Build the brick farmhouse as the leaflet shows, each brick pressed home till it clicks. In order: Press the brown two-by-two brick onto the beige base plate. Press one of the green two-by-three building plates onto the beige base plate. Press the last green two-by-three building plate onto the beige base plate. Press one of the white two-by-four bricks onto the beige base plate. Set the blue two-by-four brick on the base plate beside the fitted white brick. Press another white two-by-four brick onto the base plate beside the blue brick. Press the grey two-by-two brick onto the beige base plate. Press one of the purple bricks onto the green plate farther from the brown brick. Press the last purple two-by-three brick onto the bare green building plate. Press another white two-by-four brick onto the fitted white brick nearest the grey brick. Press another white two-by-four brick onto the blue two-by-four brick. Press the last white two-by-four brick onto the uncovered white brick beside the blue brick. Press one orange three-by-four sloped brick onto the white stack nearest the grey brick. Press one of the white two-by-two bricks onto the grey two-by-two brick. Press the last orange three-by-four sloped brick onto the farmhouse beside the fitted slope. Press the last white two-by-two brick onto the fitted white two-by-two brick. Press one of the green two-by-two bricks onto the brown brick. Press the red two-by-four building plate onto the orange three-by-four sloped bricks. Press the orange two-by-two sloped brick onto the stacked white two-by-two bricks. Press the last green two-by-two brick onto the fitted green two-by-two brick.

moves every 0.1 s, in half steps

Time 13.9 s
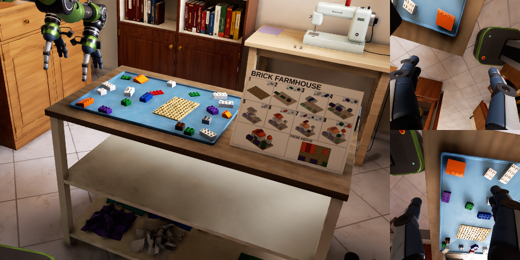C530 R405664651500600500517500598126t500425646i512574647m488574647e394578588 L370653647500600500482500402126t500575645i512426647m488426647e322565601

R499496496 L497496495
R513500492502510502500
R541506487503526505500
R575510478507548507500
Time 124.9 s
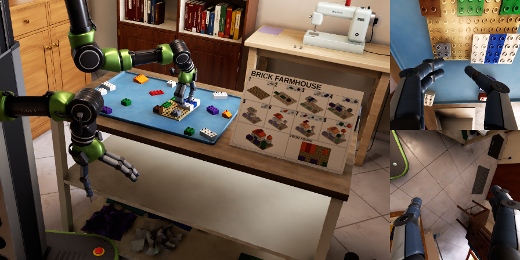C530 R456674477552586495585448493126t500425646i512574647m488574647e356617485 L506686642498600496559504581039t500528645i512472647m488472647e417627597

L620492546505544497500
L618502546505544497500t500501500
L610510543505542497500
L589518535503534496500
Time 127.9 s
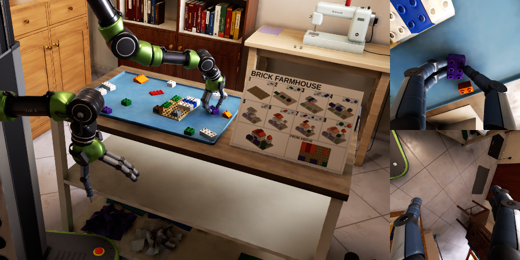C530 R456674477551586495585448493126t500425646i512574647m488574647e356617485 L534697653500600500583500555027t500523645i512479647m488479647e443618609

Lt500471486i500524490m500523490
hold
L498486500i500524490m500524490
L498462500
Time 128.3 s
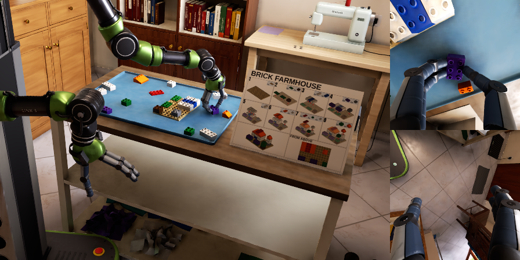C530 R456674477551586495585448493126t500425646i512574647m488574647e356617485 L534697653500600500583500555025t500521644i512479646m488479646e443618609

L485446508500480500500t500474488
L462440520500448500500
L438450532500416498500
L424460542500396498500
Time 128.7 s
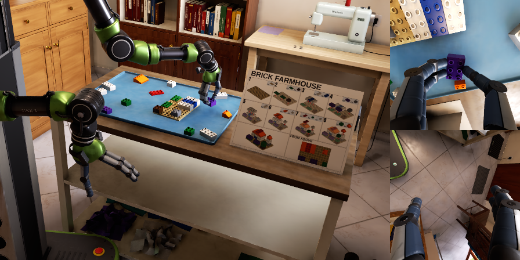C530 R456674477551586495585448493126t500425646i512574647m488574647e356617485 L528688656501600499565500576025t500521644i512479646m488479646e440620608

L417474545498386498500
L417482549498382498500
L415490549498382500500
L415492549498382500500
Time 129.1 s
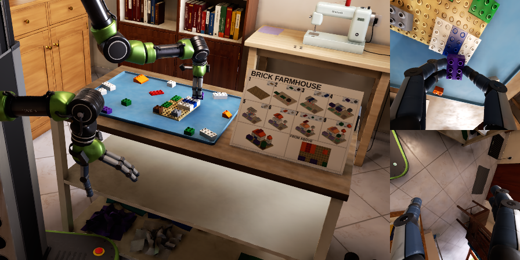C530 R456674477551586495585448493126t500425646i512574647m488574647e356617485 L516686664503600499508501600025t500521644i512479646m488479646e436621608

L415496549498382502500
L415500549498380502500
L415504547496380501500
L417510547496382501500
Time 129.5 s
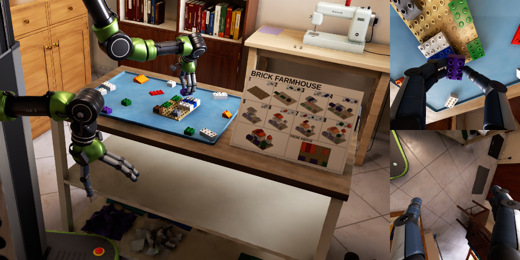C530 R456674477551586495585448493126t500425646i512574647m488574647e356617485 L503686671504600499446503584025t500521644i512479646m488479646e437620611

L426516542496394501500
L440522533496416501500
L458522521498442502500
L474516512498466500500
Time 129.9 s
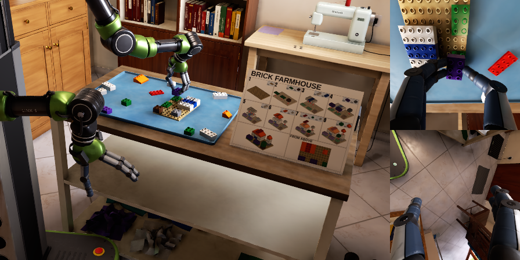C530 R456674478551586495585448493126t500425646i512574647m488574647e356617485 L494690677504600498414504552025t500521644i512479646m488479646e438618617

L485510506500482500500
hold
hold
hold
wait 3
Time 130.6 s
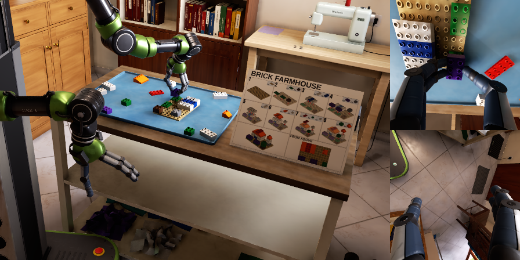C530 R456674477551586495585448493126t500425646i512574647m488574647e356617485 L493691677504600499412504547025t500521644i512479646m488479646e439617618

hold
L498506498
L498514498500498500500
L500518498
L501514496
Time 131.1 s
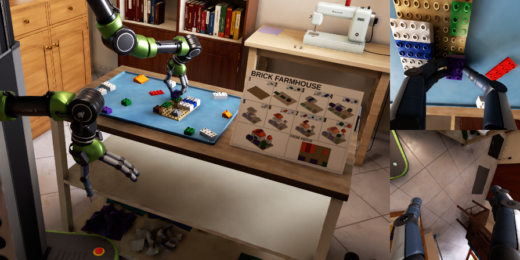C530 R456674477551586495585448493126t500425646i512574647m488574647e356617485 L493692677504600499412504546025t500521644i512479646m488479646e439617618

L499510496
L497504495
L492502499t500474489i500525489
L491502503
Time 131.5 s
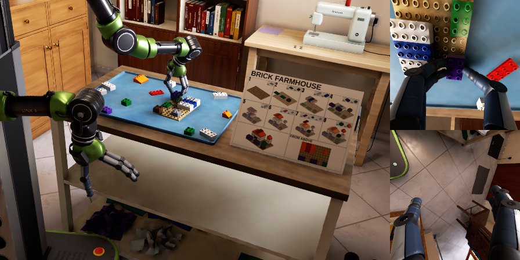C530 R456674477551586495585448493126t500425646i512574647m488574647e356617485 L493694677504600499411504546025t500521644i512479646m488479646e439617618

L497502506
L503502507
L506500503
L504500499
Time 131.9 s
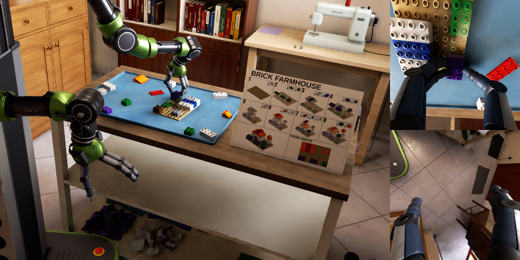C530 R456674477551586495585448493126t500425646i512574647m488574647e356617485 L493694678504600499411504546025t500522644i512480646m488479646e440617619

L499500496
L493500493
L495500495
L496502497
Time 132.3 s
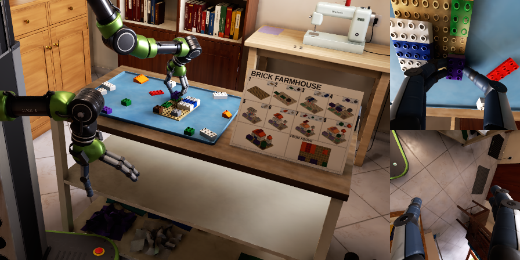C530 R456674478551586495585448493126t500425646i512574647m488574647e356617485 L493694677504600499411504546025t500522644i512480646m488479646e440617619

L498508500
L498516498
L498524498
L496528497
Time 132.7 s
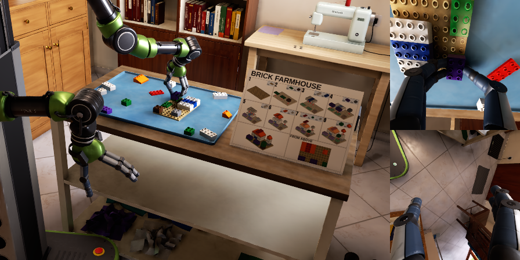C530 R455674477552586495585448493126t500425646i512574647m488574647e356617485 L493695677504600499411504546025t500522644i512480646m488480646e440616619

L498526500
Lt500473487i500523491m500523491
hold
hold
L498512498
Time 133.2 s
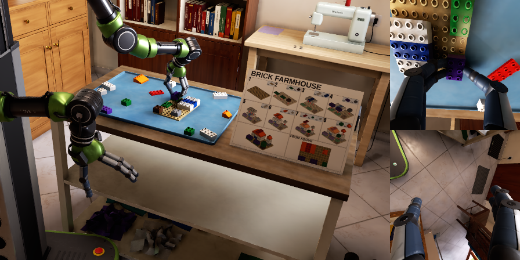C530 R455675477552586496585448492126t500425646i512574647m488574647e356617485 L493695677505600499411504546025t500521643i512480646m488480646e441616619

L496502497
hold
L496502497
hold
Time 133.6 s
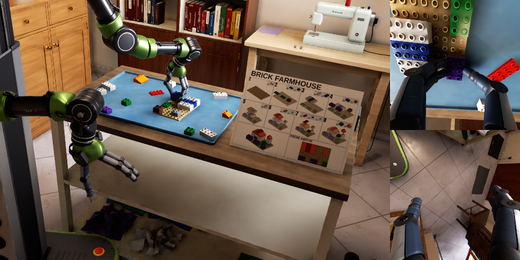C530 R456674477551586495585448493126t500425646i512574647m488574647e356617485 L493695677504600499411504546025t500522643i512480646m488480646e440617619

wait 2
L498500498t500486495i500512496m500512496
L498496500t500501500i500501500m500501500
L498494500t500501500i500499500m500499500
L498488500t500502500i500498500m500498500
L496470497500500498500t500503500i500497500m500497500
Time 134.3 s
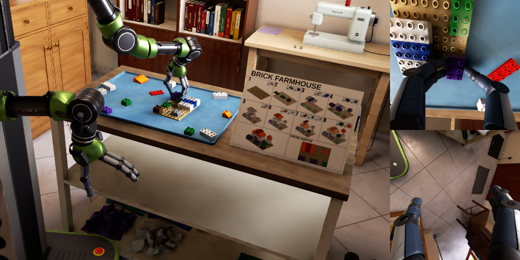C530 R456674477551586495585448493126t500425646i512574647m488574647e356617485 L493694677504600499411504546029t500524643i512477646m488477646e440617619

L492450497503496494500t500509501i500490500m500490500
L472440483515474480500t500512501i500488500m500488500
L450440469526450468500t500508501
L425452453527424458500t500504501m500495500
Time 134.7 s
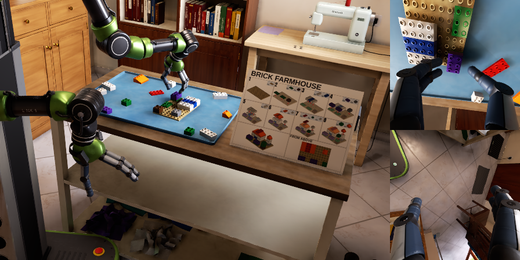C530 R456674478551586495585448493126t500425646i512574647m488574647e356617485 L492688677509600503409507541047t500533644i512468647m488468646e432621613

L410462446522408453500t500501501
L402474441510398453500t500501501
L398482440500394453500
L398488440491394456500
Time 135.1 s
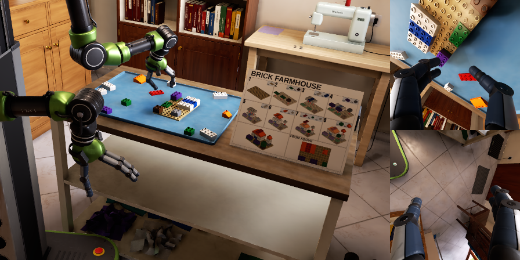C530 R456674477552586495585448493126t500425646i512574647m488574647e356617485 L477682668529593525406532489053t500536645i512465646m488466646e413627599

L398492440485394457500
L398494440480394460500
L398496440476394462500
L400500443471394465500
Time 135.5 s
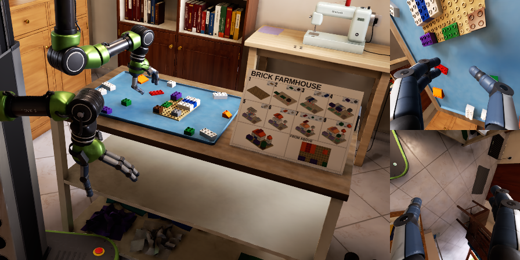C530 R456674477551586495585448493126t500425646i512574647m488574647e356617485 L461681659532588534437547438053t500536646i512465646m488466646e399627585

L404502443467394468500
L406504446464394472500
L410504446464394476500
L412506447461394479500
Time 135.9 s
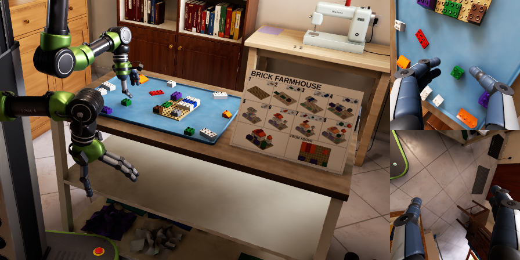C530 R455674477552586495585448493126t500425646i512574647m488574647e356617485 L447681652527589535483541410053t500536646i512465646m488466646e394624570

L413510449460394483500
L417512452460392487500
L420516454459394493500
L426520457456394499500
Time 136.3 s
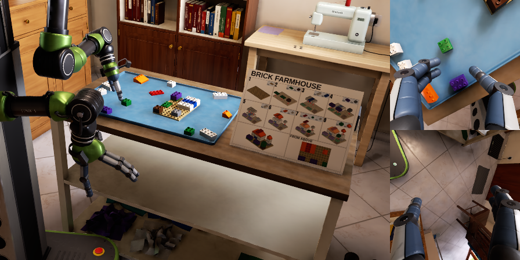C530 R455674477552586495585448493126t500425646i512574647m488574647e356617485 L432683643515595527547517413053t500536646i512465646m488466646e399621559

L431524462453400504500
L444530470454418511500
L459532479458438511500
L476524488470464509500
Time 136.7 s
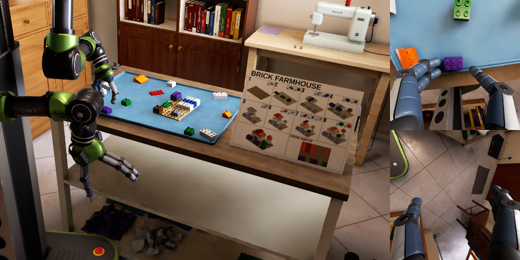C530 R456674477552586495585448493126t500425646i512574647m488574647e356617485 L422687637503600507582501443053t500536646i512465646m488466646e405621558

hold
hold
L498502500
hold
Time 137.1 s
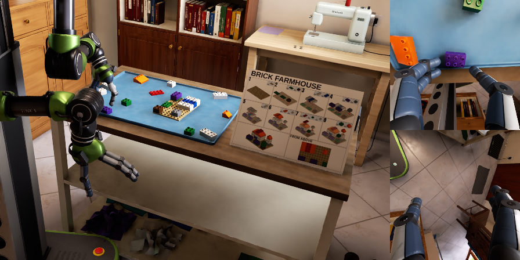C530 R455674477552586495585448493126t500425646i512574647m488574647e356617485 L420689637500600500586499450053t500536646i512465646m488466646e405622560

hold
L500522502502498500500t500503500i500497500m500496500
L500540502
L500552502m500497500
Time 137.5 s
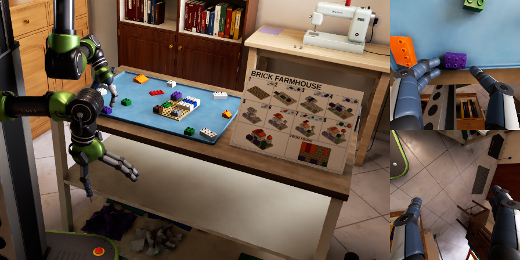C530 R455674477552586495585448493126t500425646i512574647m488574647e356617485 L420691637500600500587500450057t500538646i512463646m488463646e405622560

L500548500
L500532500
L500518500
hold
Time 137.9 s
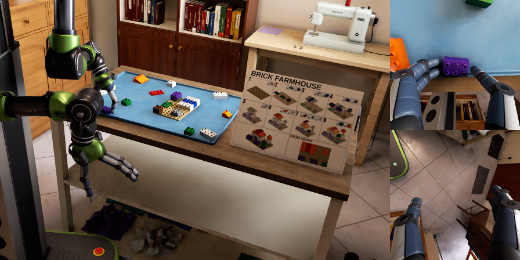C530 R456674477552586495585448493126t500425646i512574647m488574647e356617485 L420698637500600500587500450059t500539646i512462646m488462646e405622562

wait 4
L500500500
hold
hold
Lt500495500i500505500m500505500
L500500500
Lt500495500m500505500
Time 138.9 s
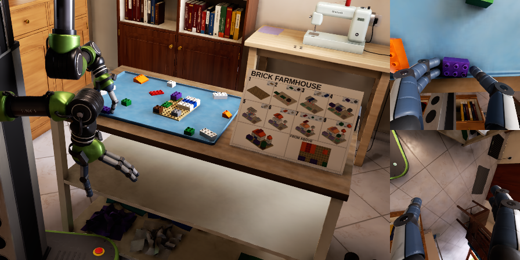C530 R455674477552586495585448493126t500425646i512574647m488574647e356617485 L420698637500600500587500450055t500537646i512464646m488464646e405622562

Lt500495500i500505500m500505500
Lt500495500i500505500m500505500
Lt500495500i500505500m500505500
Lt500499500i500505500m500500501
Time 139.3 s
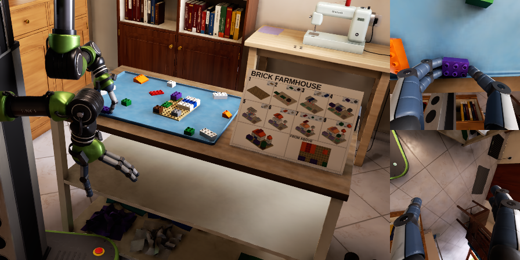C530 R455674477552586495585448493126t500425646i512574647m488574647e356617485 L420698637500600500587500450045t500531646i512469647m488469647e405622562

Lt500489497i500508498m500508498
Lt500477492i500516495m500517495
Lt500468487i500523493m500525492
L504490503504504499500t500470488i500523493
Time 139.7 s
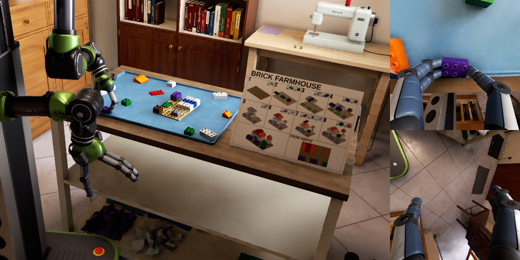C530 R455674477552586495585448493126t500425646i512574647m488574647e356617485 L420698637500600500587500450041t500529645i512470646m488470646e405622562

L509472506512514498500i500525492m500525492
L520460512523536496500
L535458520532564493500
L550464529537590494500
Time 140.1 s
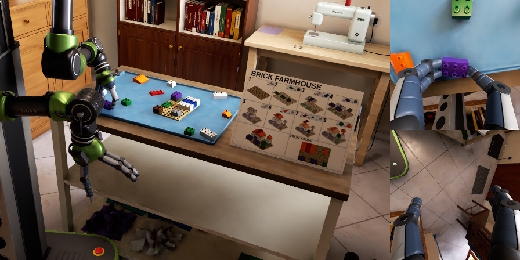C530 R455674477552586495585448493126t500425646i512574647m488574647e356617485 L424693639504599512574505433041t500529644i512470646m488470646e404622559

L559470534539604498500
L563476535536610504500
L565478537535612510500
L565482535534612514500
